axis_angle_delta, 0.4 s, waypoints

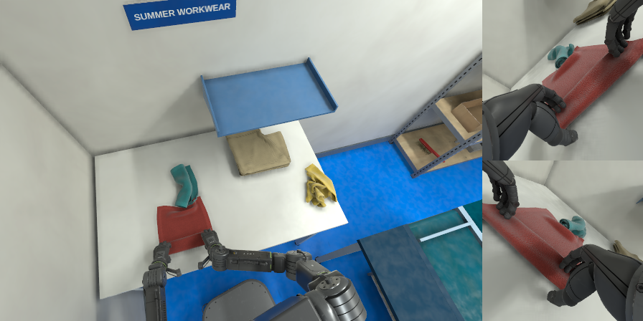R 441 16 21, 8 10 -99, 99 -8 7, 43, tips 13 11 105, 17 66 105, 3 67 105, -11 67 102, -23 69 92. L 471 182 24, 5 -7 -100, -95 30 -7, 42, tips 13 -12 104, 18 -67 105, 3 -67 105, -11 -67 102, -23 -69 92. Base. Camera 219 26 1214, 39 -26 -88, -46 -89 6

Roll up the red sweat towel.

right position: -0.1 0.0 -0.6; rotation: -0.12 -0.99 -0.01 1.6; gripper: 4.3; thumb: 0.0 0.0 -0.1; index: 0.0 0.1 0.1; middle: 0.0 0.0 0.1; ring: 0.0 -0.1 0.0; little: -0.1 -0.1 0.0
left position: -0.1 0.0 -0.5; rotation: -0.25 -0.97 0.03 1.7; gripper: 4.3; thumb: -0.1 0.0 -0.1; index: 0.0 -0.1 0.0; middle: 0.0 0.0 0.0; ring: 0.0 0.0 0.0; little: 0.0 0.0 0.0
base: 0.0 0.0 0.0
